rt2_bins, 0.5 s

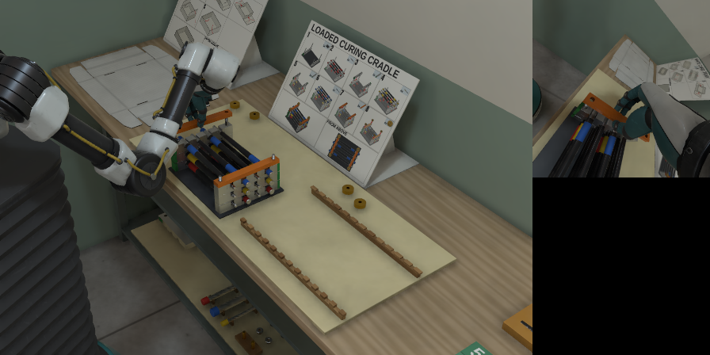R 512 -230 141, 2 3 -100, 42 91 4, 15, tips 15 30 124, 23 60 125, 6 59 125, -10 43 56, -22 41 51. Base. Camera -793 -1185 1138, 70 40 -59, 50 -87 0

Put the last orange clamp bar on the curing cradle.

0 127 128 118 125 126 131 254 128 128 128 128 128 128 128 128 128 128 128 128 128 128 128 128 128 128
